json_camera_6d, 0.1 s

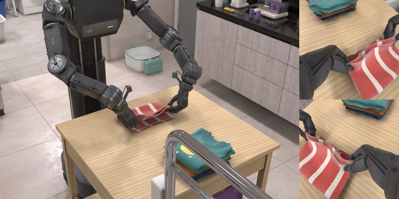R -67 92 1661, 8 23 97, 62 75 -23, 1, tips 10 29 106, 18 41 105, 2 43 106, -11 39 102, -23 40 92. L 88 42 1742, -69 49 53, -28 -86 43, 1, tips 11 -30 106, 14 -43 106, 4 -43 106, -11 -38 103, -23 -40 92. Base. Camera 1776, -1 -87 -50
{"right": {"position": [-0.067, 0.092, 1.661], "rotation": [0.777, -0.623, 0.091, 0.625, 0.746, -0.229], "gripper": 0.001, "thumb": [0.010, 0.029, 0.106], "index": [0.018, 0.041, 0.105], "middle": [0.002, 0.043, 0.106], "ring": [-0.011, 0.039, 0.102], "little": [-0.023, 0.040, 0.092]}, "left": {"position": [0.088, 0.042, 1.742], "rotation": [-0.669, -0.145, -0.729, -0.284, -0.857, 0.431], "gripper": 0.001, "thumb": [0.011, -0.030, 0.106], "index": [0.014, -0.043, 0.106], "middle": [0.004, -0.043, 0.106], "ring": [-0.011, -0.038, 0.103], "little": [-0.023, -0.040, 0.092]}, "base": [0.000, 0.000, 0.000]}

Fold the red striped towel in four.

{"right": {"position": [-0.069, 0.092, 1.662], "rotation": [0.777, -0.622, 0.090, 0.625, 0.747, -0.229], "gripper": 0.000, "thumb": [0.015, 0.058, 0.094], "index": [0.016, 0.029, 0.100], "middle": [0.004, 0.036, 0.102], "ring": [-0.011, 0.039, 0.102], "little": [-0.023, 0.040, 0.092]}, "left": {"position": [0.088, 0.041, 1.743], "rotation": [-0.669, -0.145, -0.729, -0.284, -0.857, 0.430], "gripper": 0.000, "thumb": [0.015, -0.057, 0.094], "index": [0.017, -0.029, 0.100], "middle": [0.004, -0.035, 0.102], "ring": [-0.011, -0.038, 0.102], "little": [-0.023, -0.041, 0.092]}, "base": [0.000, 0.000, 0.000]}
